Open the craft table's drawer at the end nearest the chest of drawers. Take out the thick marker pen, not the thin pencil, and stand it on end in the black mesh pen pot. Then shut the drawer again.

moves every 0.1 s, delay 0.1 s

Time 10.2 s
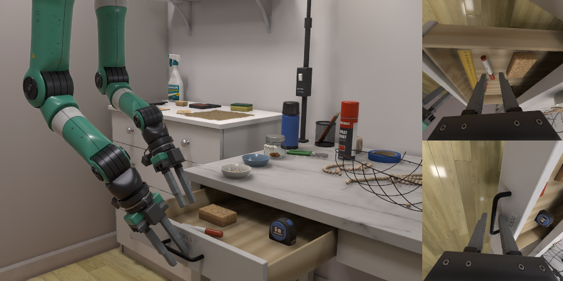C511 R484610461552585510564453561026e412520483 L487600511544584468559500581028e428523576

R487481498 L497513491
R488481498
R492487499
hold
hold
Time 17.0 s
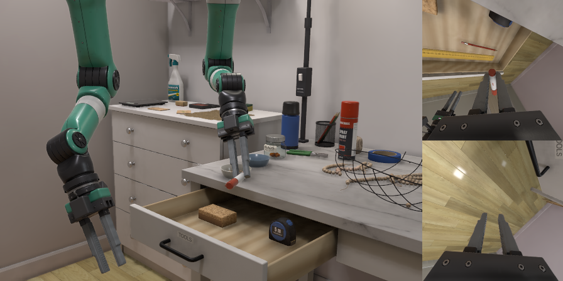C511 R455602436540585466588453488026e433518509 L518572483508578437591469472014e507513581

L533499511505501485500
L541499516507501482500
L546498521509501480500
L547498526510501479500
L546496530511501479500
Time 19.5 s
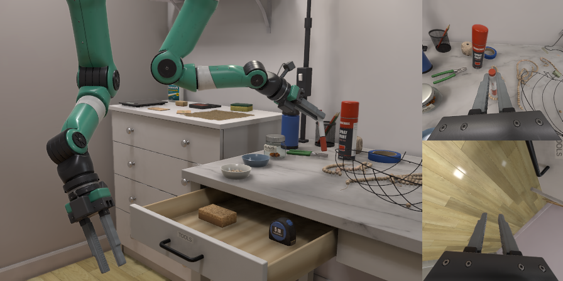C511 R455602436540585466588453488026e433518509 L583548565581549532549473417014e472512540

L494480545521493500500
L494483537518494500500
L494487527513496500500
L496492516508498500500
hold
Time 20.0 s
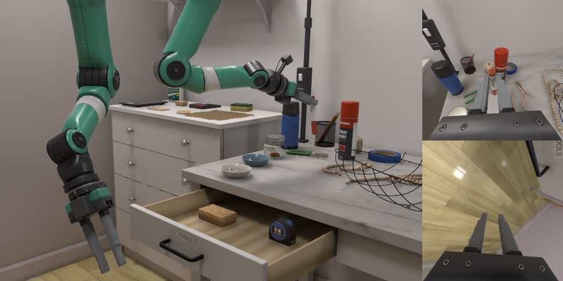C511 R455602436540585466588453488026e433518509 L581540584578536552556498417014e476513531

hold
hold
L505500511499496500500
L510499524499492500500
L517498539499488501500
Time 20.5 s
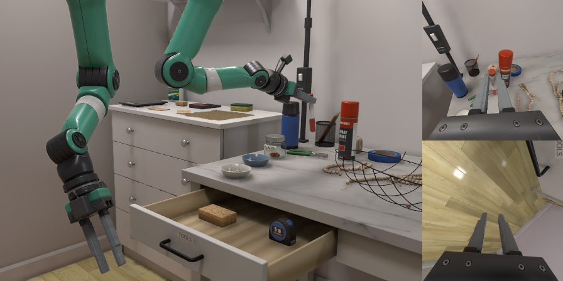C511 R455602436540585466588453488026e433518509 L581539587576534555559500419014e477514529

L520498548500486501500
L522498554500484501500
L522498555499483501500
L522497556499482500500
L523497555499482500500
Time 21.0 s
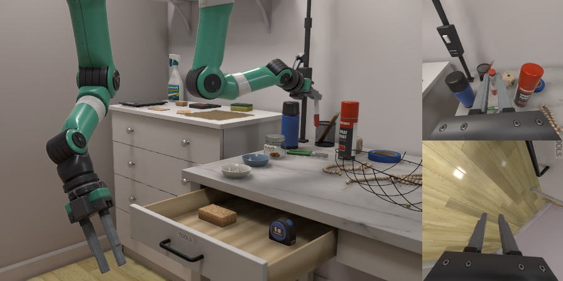C511 R455602436540585466588453488026e433518509 L591538609561536570575500434014e497521536

L523498555499483501500
L522498555499483501500
L522498554499483501500
L521499552499483500500
L518505542499487500500
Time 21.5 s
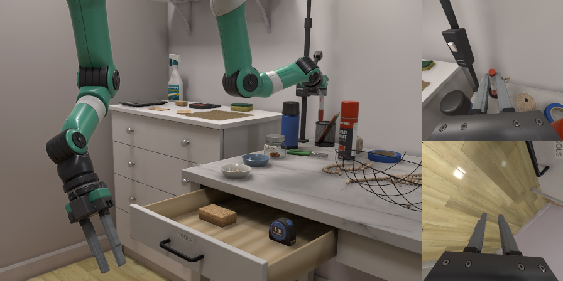C511 R455602436541585466588453488026e433518509 L602537634540537584590500457014e522522550

L512513531498491501500
L505524518495495502500
L500533511492498503500
L499539507491499503500
L499541506492500503500
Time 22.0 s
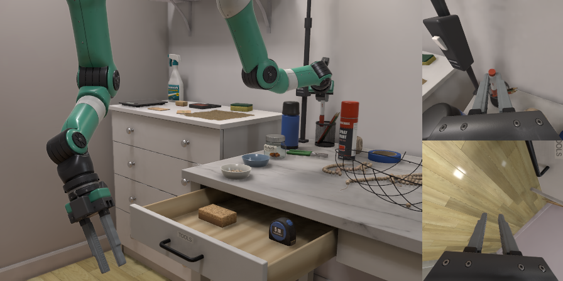C511 R455602436540585466588453488026e433518509 L605546645529543585595500467014e536517559

L501537504494500502500
L500531503496500501500
L500523501
L500517500
L501510499499501500500
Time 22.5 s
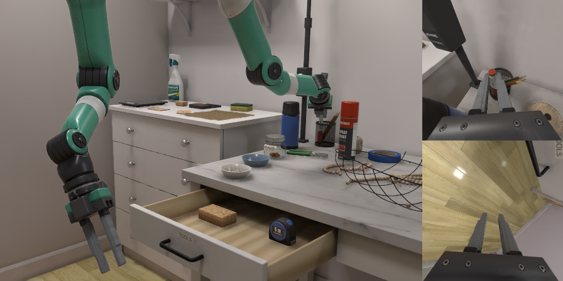C511 R455602436540585466588453488026e433518509 L605561647528550582595500468014e540514562

hold
hold
hold
R504502503499496500497 L499500500500500500511
R509504507498491500500
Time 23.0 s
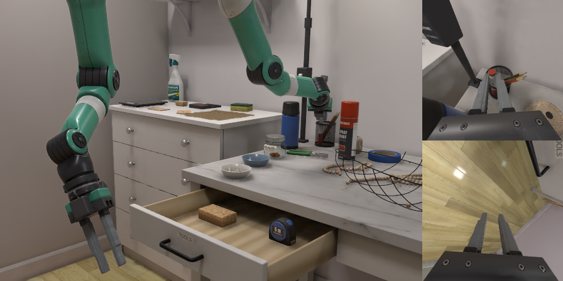C511 R455603436540585466588453488026e433518509 L606562647529550582594500467014e540514563

R516506512496486500500
R520507516495482500491 L500499499
R523508519494479500500 L498493493
R524509519494478500496 L496486486501501500508
R524510519494478500500 L494476477503504499500
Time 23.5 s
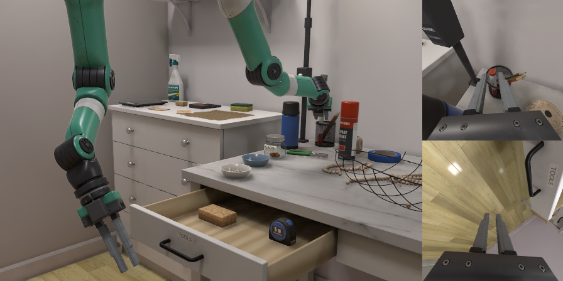C511 R463606442548583471588454513011e431518509 L605561646529550582594500467031e539515562

R524509519494478500497 L492468472504507498513
R523509520494478500500 L492462469505509498500
R523509520494478500500 L493461470506510498506
R523509520494479500500 L494466475506509498500
R522508518495480500494 L495474482505507498500
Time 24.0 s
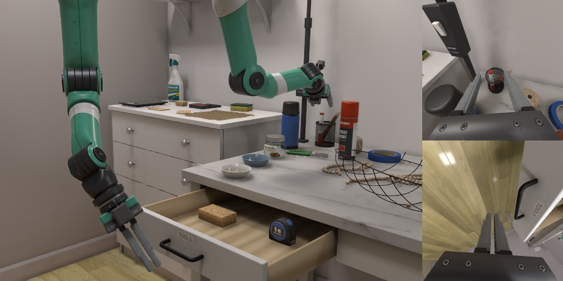C511 R473610450556581481578457546006e424519506 L602546633540544581590500456052e527521552

R518507516496483500500 L497485490
R513505512497487499500 L499493496501502499500
R508503507 L500498499
hold
R501500500500499500500
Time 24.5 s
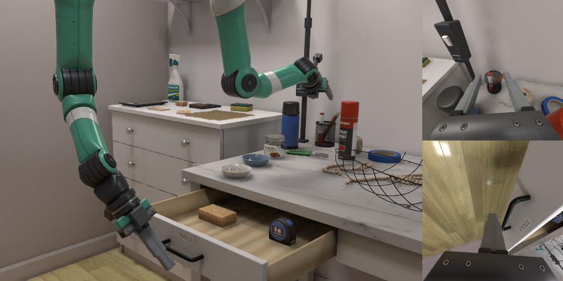C511 R480613456559580488566460563000e421520501 L601541629544541580587500451052e521522549

R500500500
hold
hold
R506500505
R512500512
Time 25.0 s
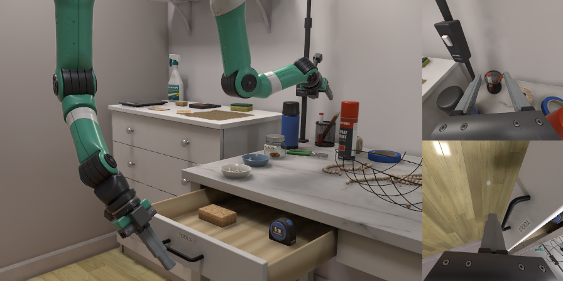C511 R480613456559580489566460564000e422520500 L601541629544541580587500451052e521522549

R519500520
R524500525501500500500
R529500529
R531499532
R532498533502499499500
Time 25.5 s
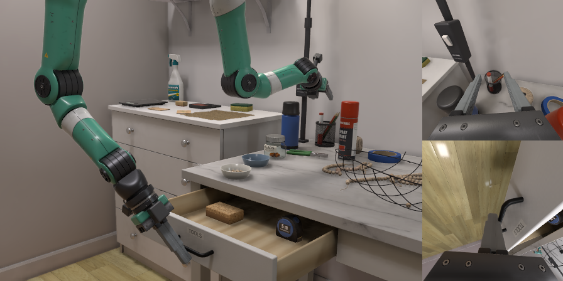C511 R489613465558580489567461564000e415520493 L601541629544541580587500451052e521522549

R534498535
R536498536
R538498539502500499500
R541497541503500498500
R542497543
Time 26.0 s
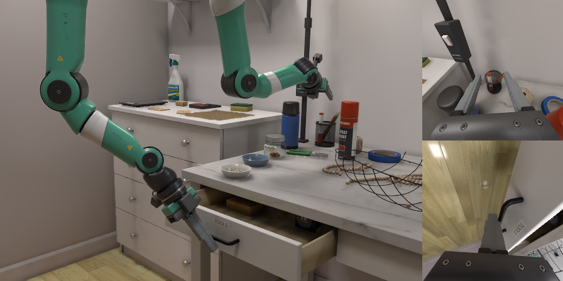C511 R505613479559580490566460564000e422522483 L600541629544541580587500451052e521522549

R543498544503500499500
R541498543
R539498540
R533498534502499499500
R527498528
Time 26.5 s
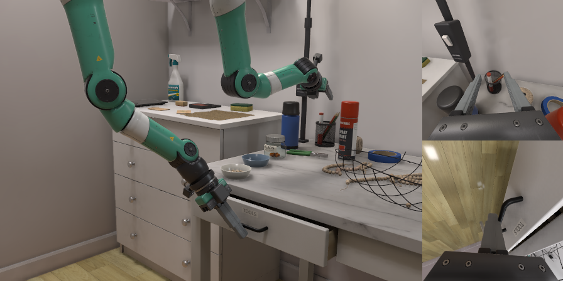C511 R523613497559580492565458563000e442522487 L601541629544541580587500451052e521522549

R520499521
R516499517501500500500
R510499511
hold
hold
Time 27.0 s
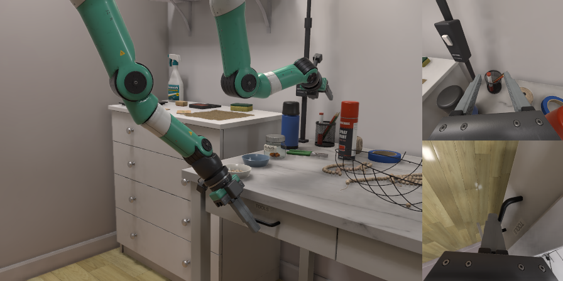C511 R530613504559580493565457563000e456518493 L600541629544541580587500451052e521522549

hold
hold
hold
hold
R495497496501500500510
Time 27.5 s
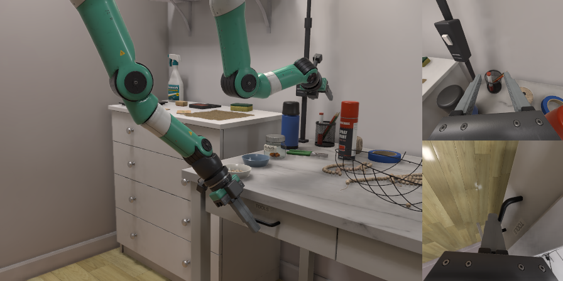C511 R530613504560580493565457563000e456518493 L600541629544541580587500451052e521522549

R486494486501500500539
R473490473
R467485467500500499540
R466487467500500500531
R472490474
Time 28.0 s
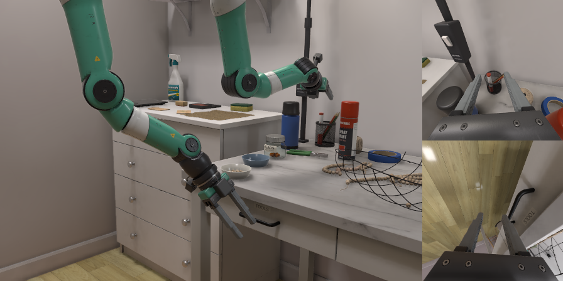C511 R522609496560580494565456562051e441522486 L601541629544541580587500451052e521522549

R483494484
hold
hold
hold
hold
hold
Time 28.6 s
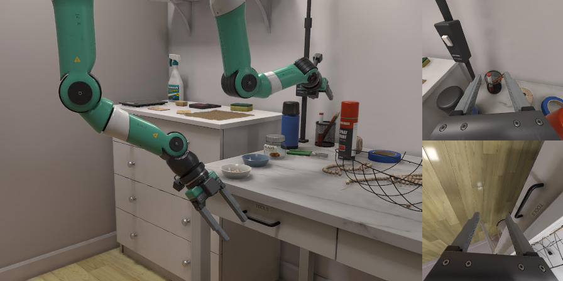C511 R516607490560580494565456562060e430523483 L601541629544541580587500451052e521522549

R499501499
hold
hold
hold
hold
hold
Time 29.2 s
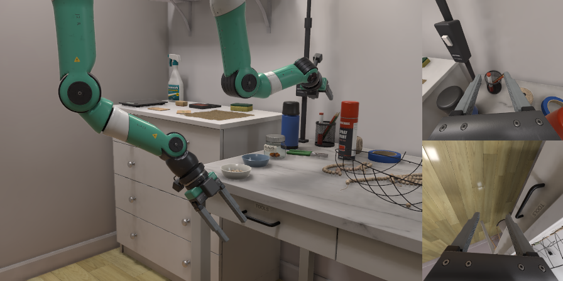C511 R516607490560580494565456562060e430523483 L601541629544541580587500451052e521522549

hold
hold
hold
hold
hold
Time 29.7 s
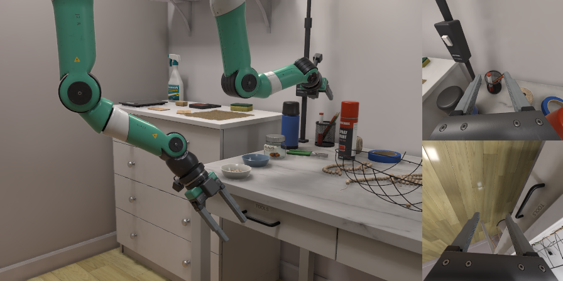C511 R516607490560580494565456562060e430523483 L601541629544541580587500451052e521522549

done
